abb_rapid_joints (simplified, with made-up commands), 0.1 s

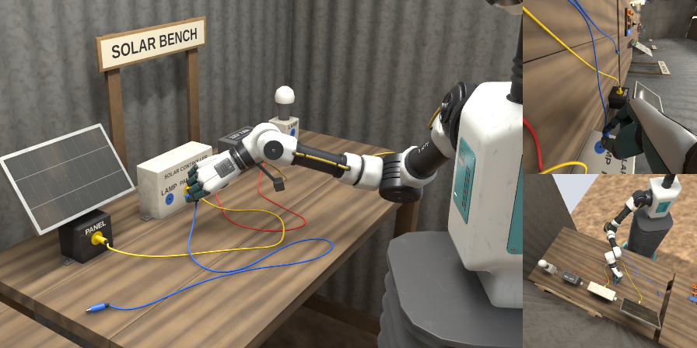R joints 12 44 102 54 -50 -72, 566 -427 924, 66 -36 -66, 48 88 0, 1, tips 15 35 124, 16 58 127, 7 45 63, -10 43 56, -22 42 51. Torso joints 339. Base. Camera 334 812 1539, 5 -91 -40, -100 -7 2
MoveAbsJ [11.6,44.4,102.2,54.4,-50.1,-71.5], v10, fine, tool0;
g_MoveTo 1.0;
Set_thumb [15.4,35.5,124.1];
Set_index [16.1,58.1,126.5];
Set_middle [6.8,44.9,63.2];
Set_ring [-9.8,43.2,56.3];
Set_little [-21.8,41.5,51.1];
Set_torso [339.4];
Set_base [0.0,0.0,0.0];

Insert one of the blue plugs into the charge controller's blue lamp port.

MoveAbsJ [17.3,40.7,93.5,57.3,-51.0,-81.0], v400, fine, tool0;
g_MoveTo 0.0;
Set_thumb [15.9,46.8,120.9];
Set_index [18.1,46.0,122.2];
Set_middle [6.8,44.9,62.6];
Set_ring [-9.9,43.2,55.6];
Set_little [-21.3,41.2,51.5];
